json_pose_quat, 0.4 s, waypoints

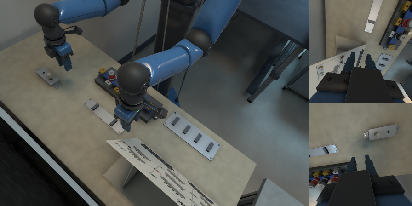R 380 -294 929, 0 1 -100, -24 -97 -1, 29. L 520 80 1001, 0 0 -100, -99 16 0, 34. Base. Camera 787 203 1588, -53 -12 -84, -41 90 13
{"right": {"position": [0.380, -0.294, 0.929], "rotation": [0.006, -0.992, 0.123, -0.001], "gripper": 0.029}, "left": {"position": [0.520, 0.080, 1.001], "rotation": [0.001, -0.647, 0.762, 0.000], "gripper": 0.034}, "base": [0.000, 0.000, 0.000]}

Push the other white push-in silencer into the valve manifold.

{"right": {"position": [0.403, -0.371, 0.909], "rotation": [0.000, -0.992, 0.123, -0.001]}}
